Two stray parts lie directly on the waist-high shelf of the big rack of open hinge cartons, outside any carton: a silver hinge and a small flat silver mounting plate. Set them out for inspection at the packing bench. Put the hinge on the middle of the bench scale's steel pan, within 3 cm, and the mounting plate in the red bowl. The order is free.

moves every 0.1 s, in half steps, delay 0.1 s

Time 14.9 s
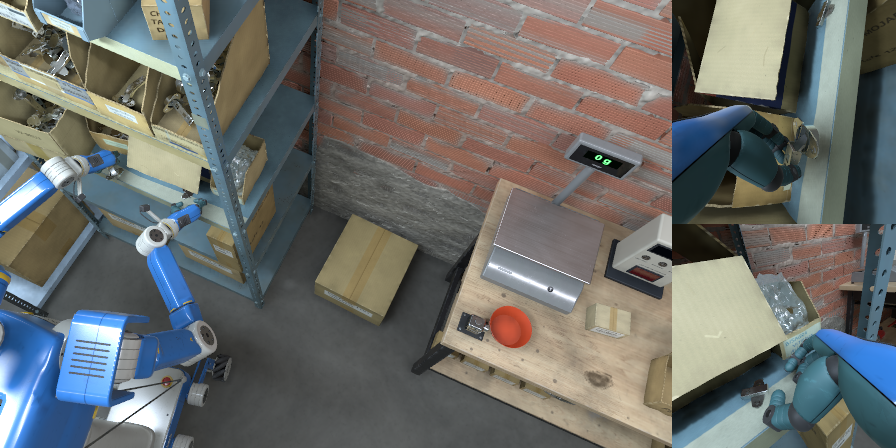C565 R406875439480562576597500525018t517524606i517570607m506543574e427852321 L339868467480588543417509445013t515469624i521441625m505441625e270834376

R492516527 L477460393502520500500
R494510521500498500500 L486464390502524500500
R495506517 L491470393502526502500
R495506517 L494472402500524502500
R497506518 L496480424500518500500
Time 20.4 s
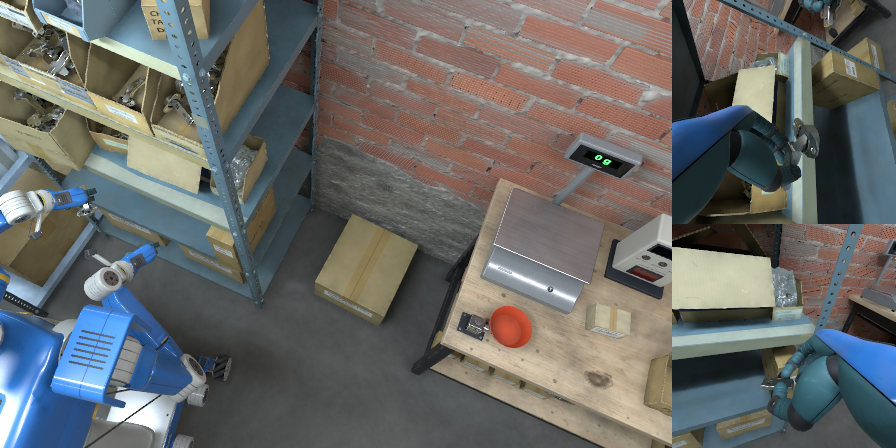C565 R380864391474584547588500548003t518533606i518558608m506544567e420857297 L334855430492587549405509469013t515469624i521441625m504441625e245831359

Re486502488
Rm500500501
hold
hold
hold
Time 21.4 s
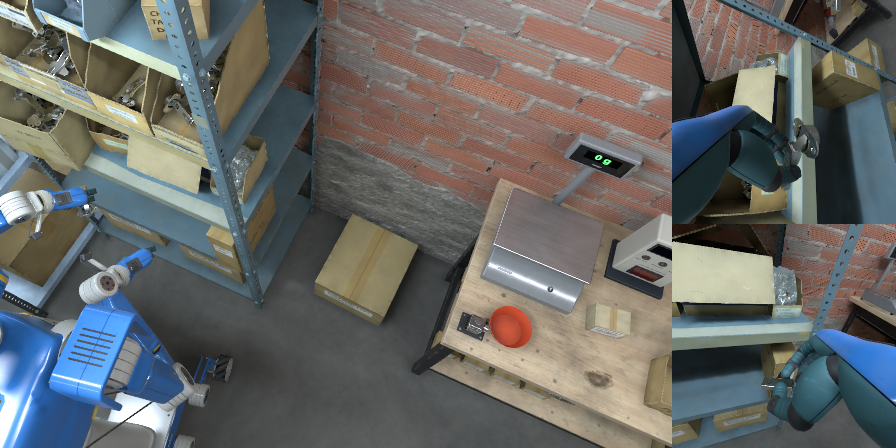C565 R379863387475586545587500549003t518533606i518558608m506544568e418858292 L334856430493587548405509469013t515469624i521441625m504441625e248832359

B496463496
B496457495
B496451494
B495445494
R502498498 B494442494
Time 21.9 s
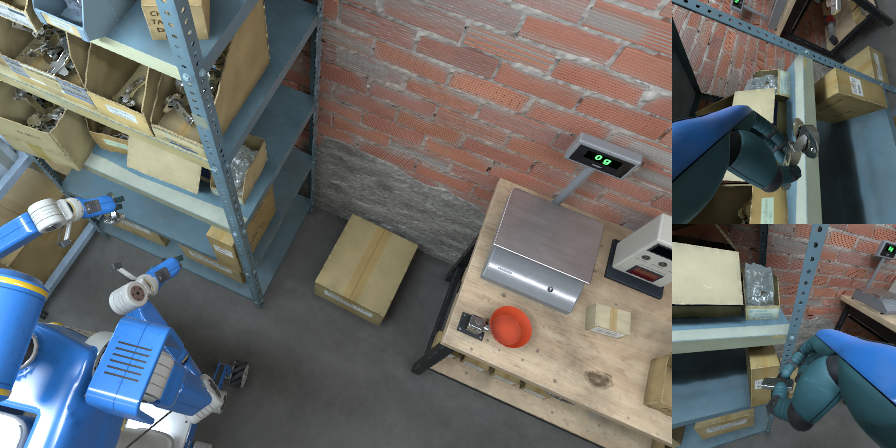C565 R402863380476586546588500548003t518533606i518558608m506544568e438857284 L358855423494587549405509471013t515469624i521441625m504441625e270832355

B494438493
B493433492
B493430491
B493429491
B493429492
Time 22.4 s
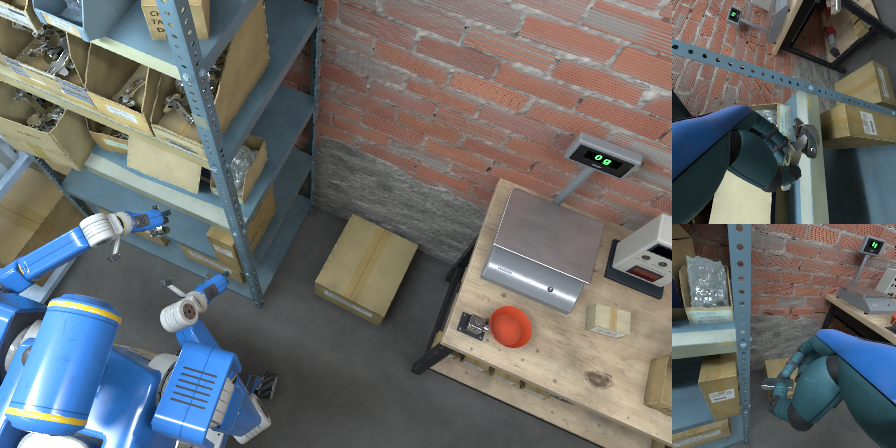C565 R438863368477586546589500545003t518533606i518558608m506544568e471857271 L395855412495587549404509474013t515469624i521441625m504441625e304832346

B493430492
B493433492
B494434492
B494438493
B494443493
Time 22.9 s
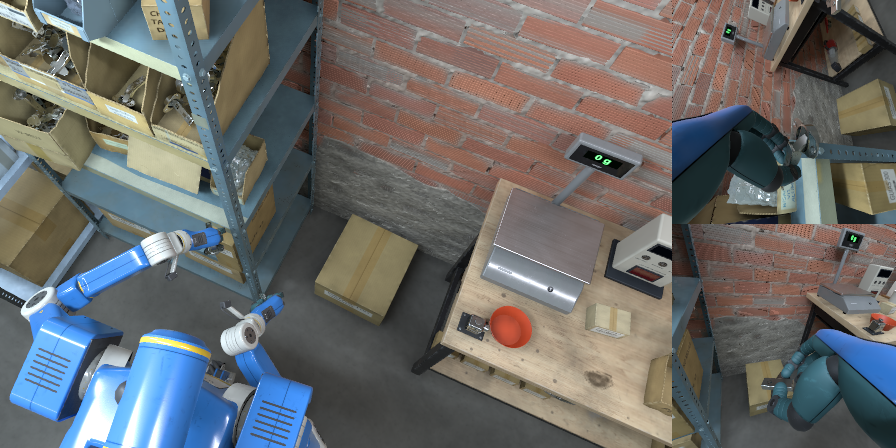C565 R477863353478586547591500542003t518533606i518558608m506544568e506858256 L435855399496587549403509477013t515469624i521441625m504441625e341831335

B495448494
B496453495
B496460495
B497467496
B498475497
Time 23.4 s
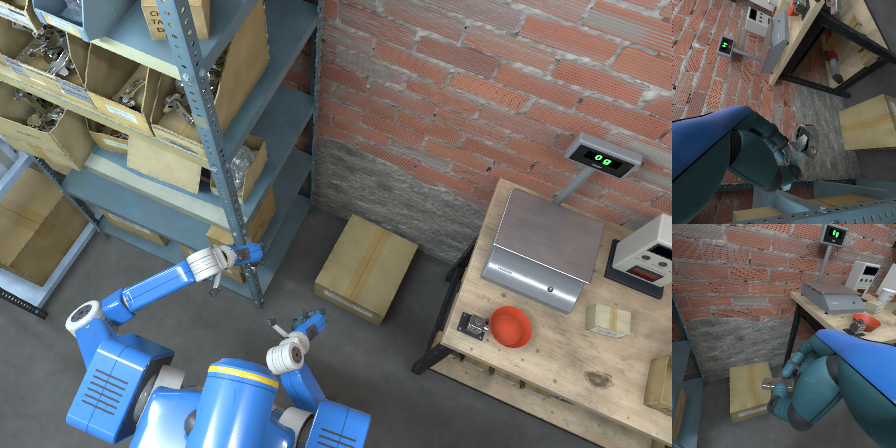C565 R505864342479585547591500540003t518533606i518558608m506544568e531858244 L464855388497587549403508479013t515469624i521441625m504441625e368831327

B498482498
B499491499
B500496499
B502494499
B504487499
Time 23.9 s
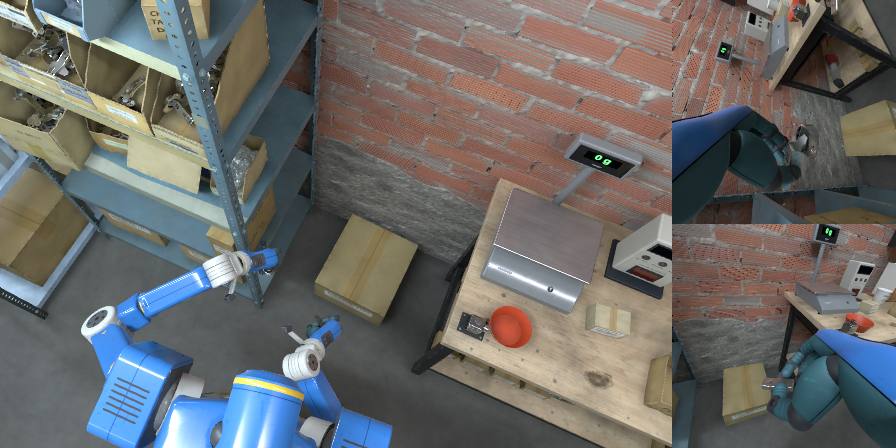C565 R513863338479585548592500540003t518533606i518558608m506544568e539858241 L473855385497587549402508480013t515469624i521441625m504441625e376831324

B507479498
B509471497
B511464496
B513458495
B515454494
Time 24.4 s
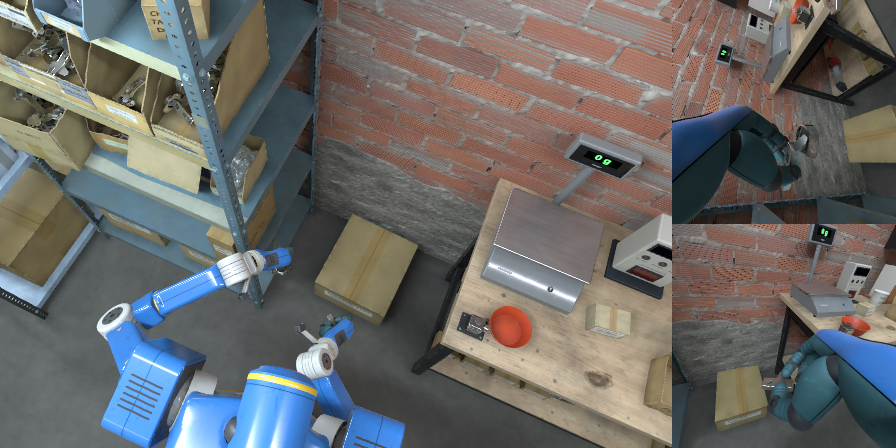C565 R525863339481586548592499539003t518533606i518558608m506544568e553857239 L485856386499587549402509481013t515469624i521441625m504441625e391832326

B516449494
B517444493
B519440493
B520438493
B520435492
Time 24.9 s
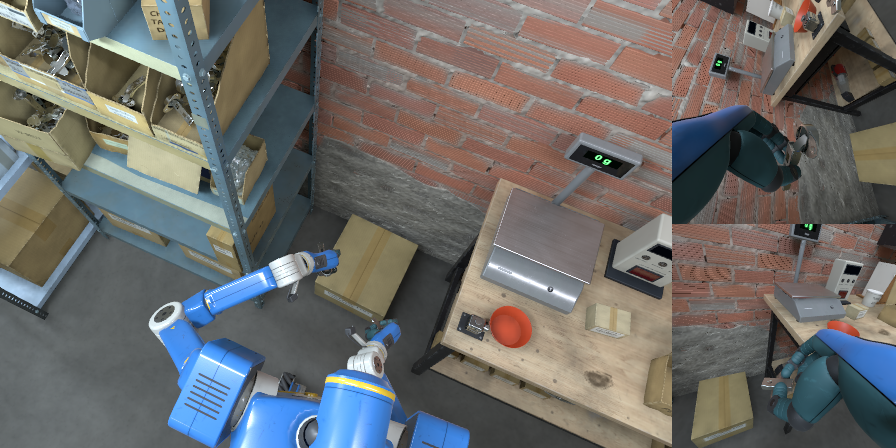C565 R558863337481586548593500537003t518533606i518558608m506544568e582857237 L520855385500587549402509483013t515469624i521441625m504441625e423832327

B521432492
B521432492
B521432492
B521432492
B520434492
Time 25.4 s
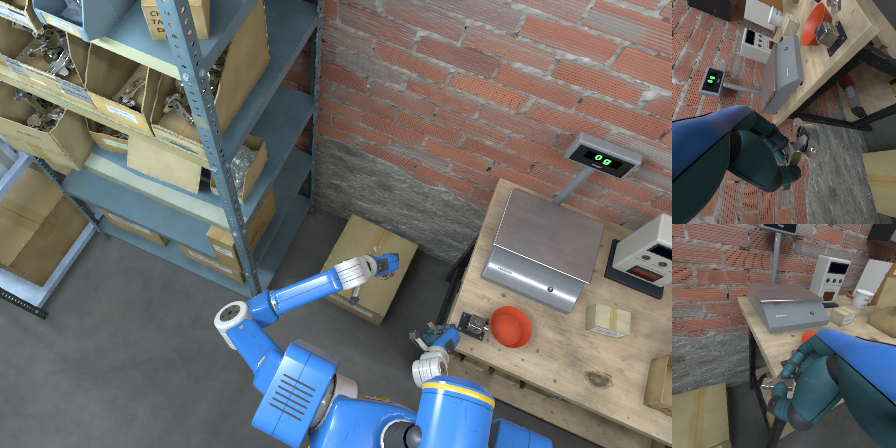C565 R600863333483586549594500534003t518533606i518558608m506544568e620858233 L563855382501587549401509486013t515469624i521441625m504441625e464832328

B520435492
B519439492
B518443493
B517447494
B515451494
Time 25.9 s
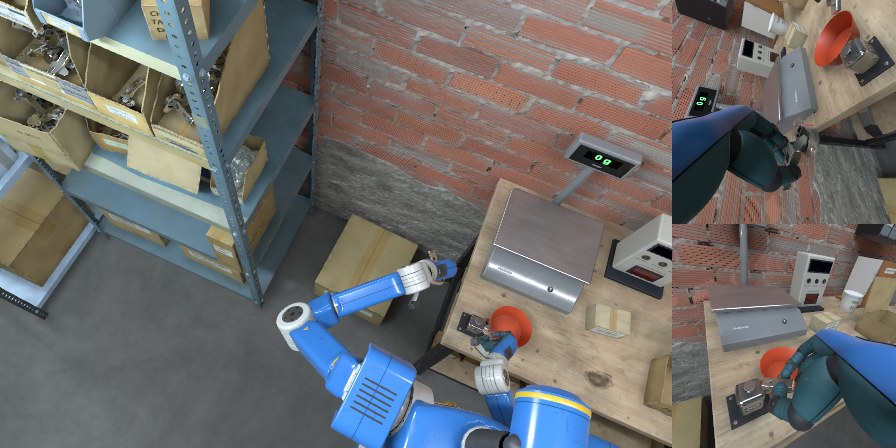C565 R638864329484586549595500531003t518533606i518558608m506544568e655858228 L603855379502587549401508489013t515469624i521441625m504441625e501831327

B513458495
B511464496
B510469496
B508476497
B506483498
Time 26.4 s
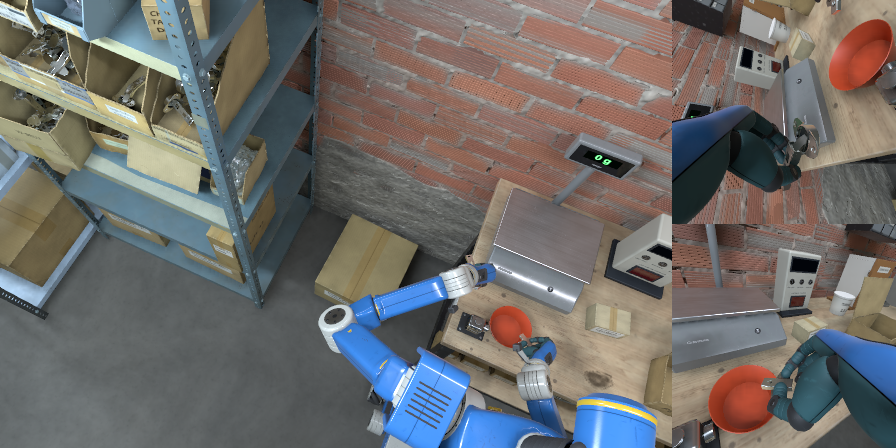C565 R664864325485585550596500529003t518533606i518558608m506544568e678858225 L629855376503587549401508491013t515469624i521441625m504441625e526831326

B503491499
hold
hold
hold
hold
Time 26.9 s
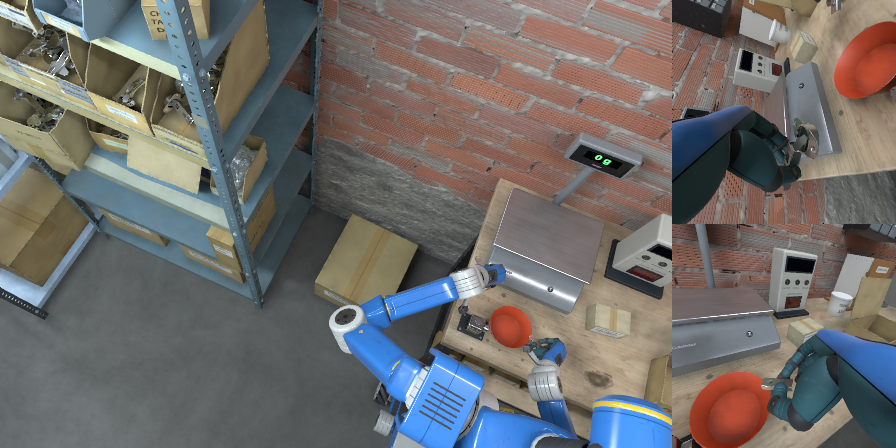C565 R668864324485586550596500529003t518533606i518558608m506544568e683858224 L634855375503587549401509491013t515469624i521441625m504441625e531831326

hold
hold
hold
hold
hold
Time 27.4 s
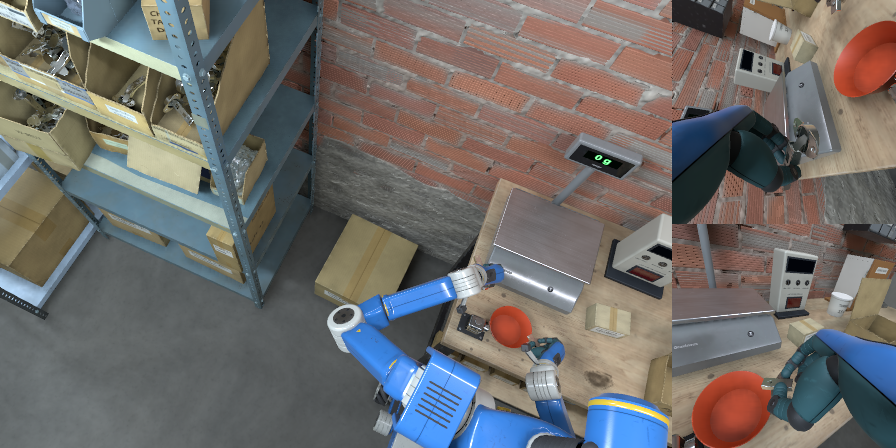C565 R668864325485586549596500529003t518533606i518558608m506544568e683858224 L633855376503587549401509491013t515469624i521441625m504441625e532831326

hold
R497504504500498500500 L515496507
R494512511500496500500 L536498518500498500500
R492522521500494500500 L562498532500494500500
R489530529500492500500 L582498542500494500500
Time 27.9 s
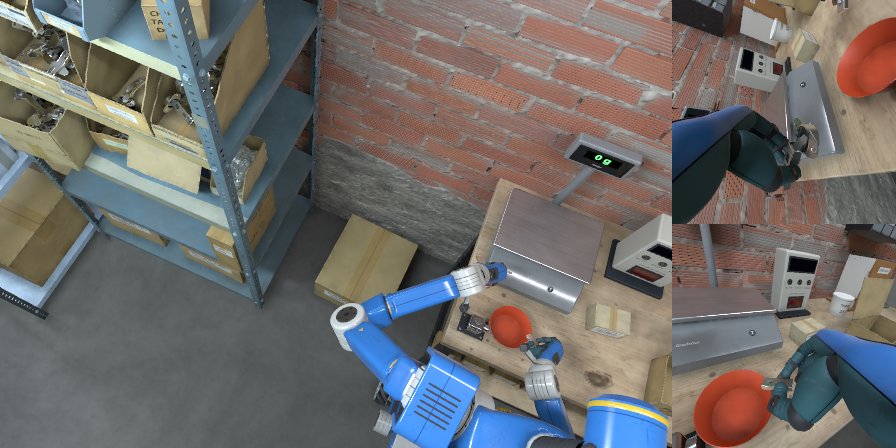C565 R667865326485586549595500530003t518533606i518558608m506544568e683858224 L636855378503587549401509491013t515469624i521441625m504441625e535832328

R486538534500490500500 L595498548500494500500
R481544540500488500500 L601498553500492500500
R481546541502486500500 L601498553502492500500
R481546540502486502500 L599496553502492500500
R485542532500488502500 L597496552500492498500
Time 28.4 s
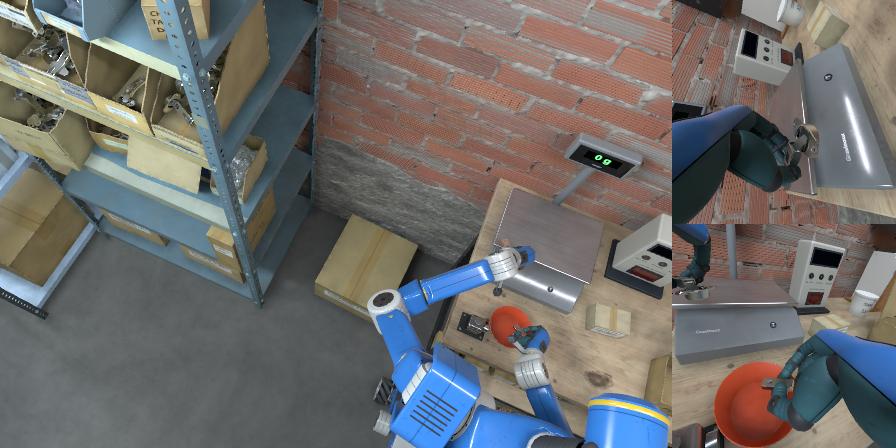C565 R663876336480586547592499539003t518533606i518558608m506544568e684858230 L660856391499587549402508484013t515469624i521441625m504441625e561833338

R486540524500492500500 L599496553500494498500
R490540514 L601498553502494500500
R492538509 L599498553502492500500
R497536506 L585504552
R497536504 L569514552500494498500
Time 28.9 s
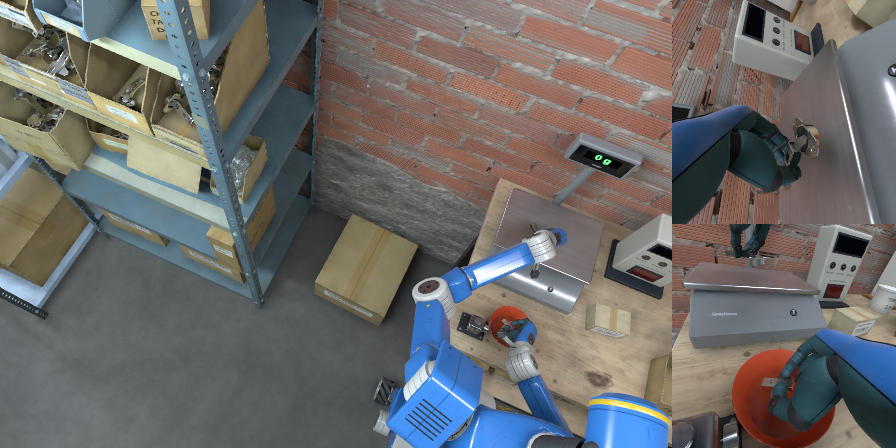C565 R660887342477586546590500544003t518533606i518558608m506544568e684858233 L686857406496587549403508477013t515469624i521441625m504441625e590824343

R498530502 L535526546
R496522499 L510534538
R496514499 L494530525502500498500
R496510497 L492520509
L496510501
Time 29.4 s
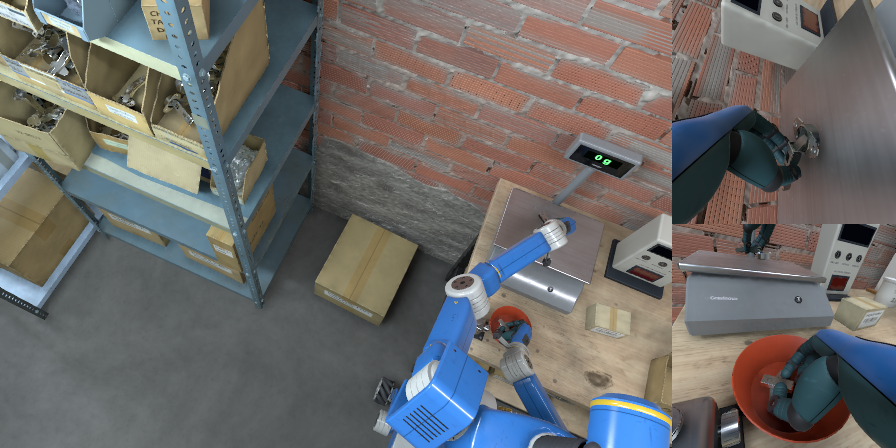C565 R659895343477586546590500545003t518533606i518558608m506544568e683858233 L696864417495587549404508475013t515469624i521441625m504441625e606815343

hold
hold
hold
Rt499500500i500498499 Lt500487496i500508497m500505497
Rt499500500i500499500 Lt500496499i500503499m500502499
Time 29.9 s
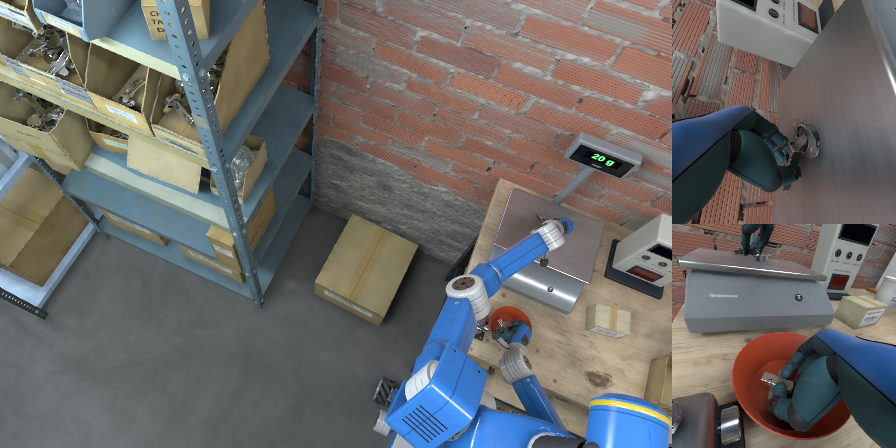C565 R659896343477586546590500545003t518533606i518558608m506544568e683858233 L695866417495587549404509475013t515469624i521441625m504441625e607815342

Rt500499500i500501500 Lt500501500i500499500m500499500
Rt500497500i499504500 Lt500503500i500497500m500497500
Rt500495501 Lt500504500i500495500m500495500
R498498500t500497500i499505500 Lt500508500i500489500m500489500
Rt500499500m500500501 Lt500505500i500491500m500491500
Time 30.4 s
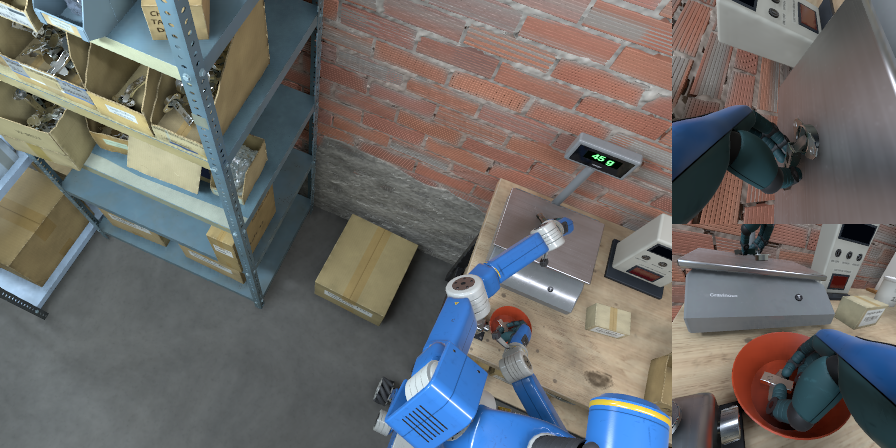C565 R659896343477586546590500545007t518531606i518561608m506544568e683858233 L695866417495587549404509475019t515472624i521438625m504438625e607815342

Lt500502500i500494500m500494500
Rt500501500 Lm500499500
hold
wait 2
R500494498 L498494498t500503500i500497500m500497500
R501478496 L499480494
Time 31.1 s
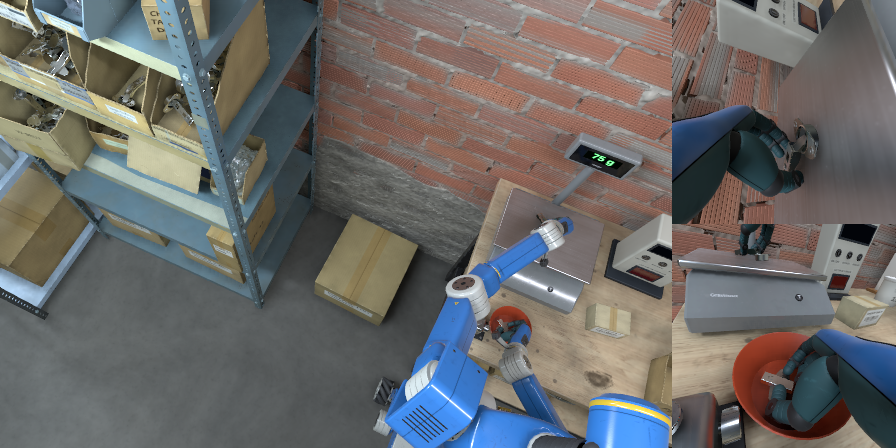C565 R659896343477586546590500545009t518530606i518564608m506544569e683858233 L695866417495587549404509475031t515476624i522430625m504430625e607815342

R501458494t499494500i499506500m500500502 L497462491t500506500i500494500m500494500
R504440487t499490501i499510500m500500503 L490448484t500506500i500495500m500494500
R508426479m500500504 L480440476
R514418464m500500503 L459442463
R520416451t500498500m500500502 L441448454
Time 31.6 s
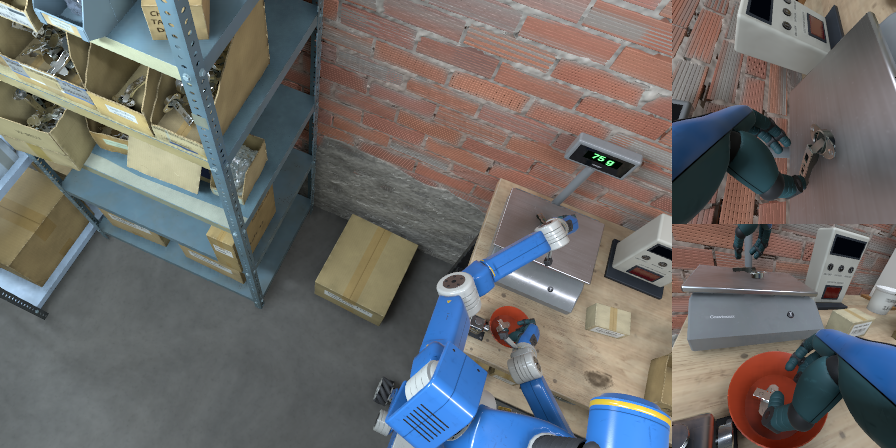C565 R661883340477586546590500545022t517521607i517573608m506544572e685858232 L693855414495587549404509475045t515483624i522423625m504423625e601816344

R523420445 L431452448
R522426451m500500501 L434454447
R516444462t499499499 L439458450
R512462476 L448464457
R506482487 L460474469
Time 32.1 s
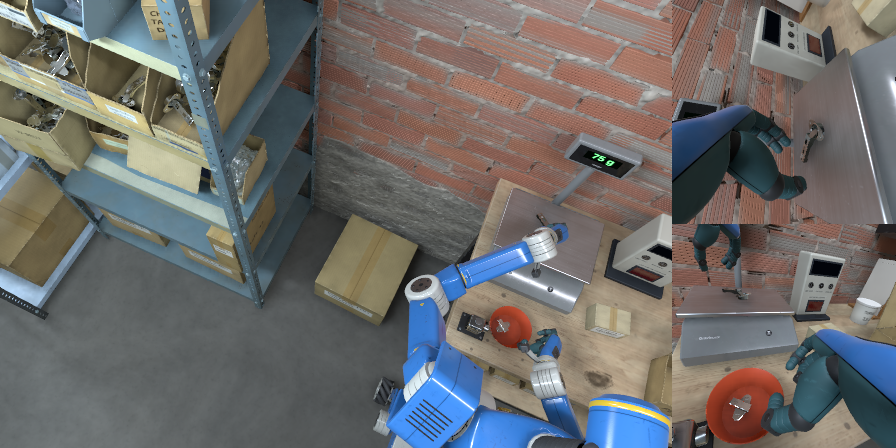C565 R666865328477586546589500545024t517520607i517574608m506544574e689857225 L677843401495587549404509475046t515484624i522423625m504422625e582824345

L475484480
L487492490
hold
hold
hold
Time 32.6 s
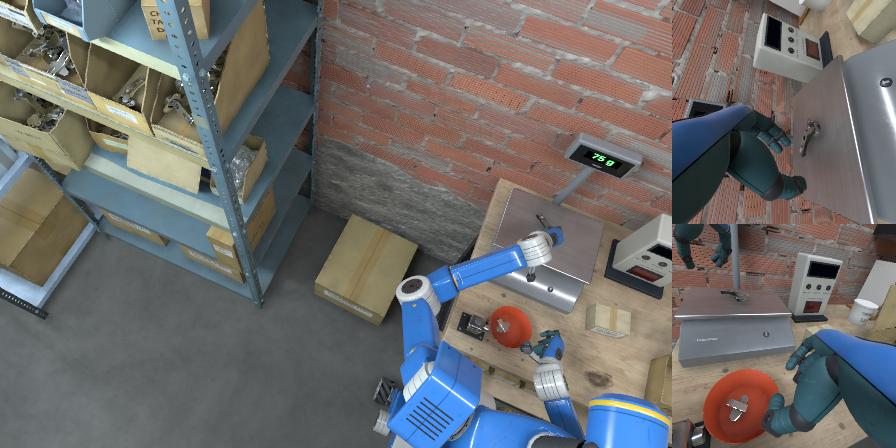C565 R667864327477586546590500545024t516519606i517574608m506544574e689856224 L672841398495587549404509475046t515484624i522423625m504422625e577826345

hold
L500496498
hold
L500496498
hold
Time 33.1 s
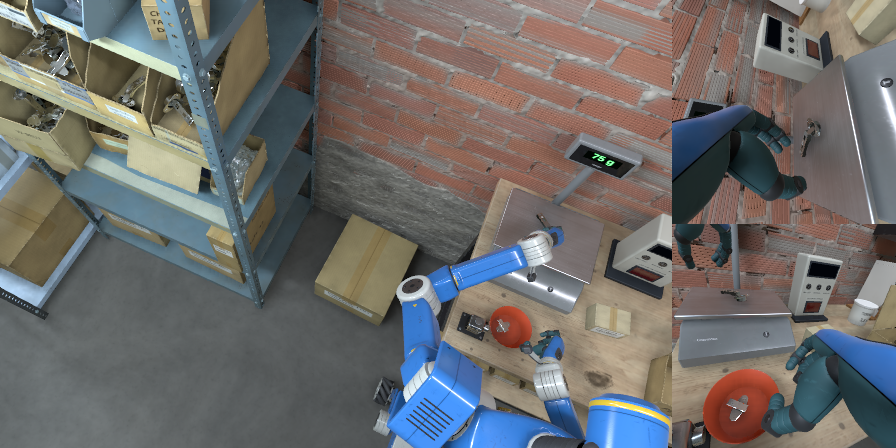C565 R667864327477586546590500545024t516519606i517574608m506544574e689856224 L672841398495587549404509475046t515484624i522423625m504422625e577826345

hold
hold
hold
hold
hold
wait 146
done
